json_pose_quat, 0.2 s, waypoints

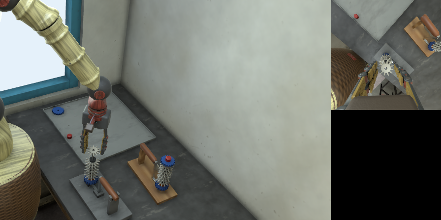R 363 -153 226, -1 0 -100, 74 -67 -1, 53. Base. Camera -175 -1085 1295, 53 58 -62, 81 -56 17
{"arm": {"position": [0.363, -0.153, 0.226], "rotation": [0.002, -0.914, -0.407, 0.002], "gripper": 0.053}, "base": [0.000, 0.000, 0.000]}

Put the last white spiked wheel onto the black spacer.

{"arm": {"position": [0.362, -0.153, 0.220], "rotation": [0.001, -0.914, -0.406, 0.001], "gripper": 0.044}}
